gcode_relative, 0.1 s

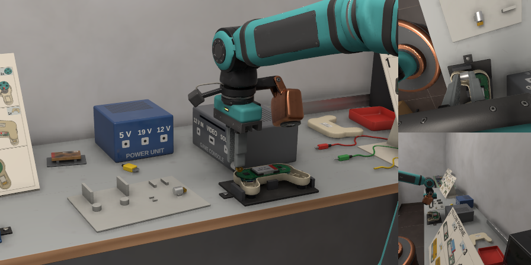R 484 40 87, 1 -1 -100, 100 7 1, 18. Camera -591 572 542, 87 -37 -32, -39 -92 1

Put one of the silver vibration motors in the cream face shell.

G91 G1 X-1.0 Y-5.1 Z-5.1 A0.1 B0.0 C-4.0 S15.5
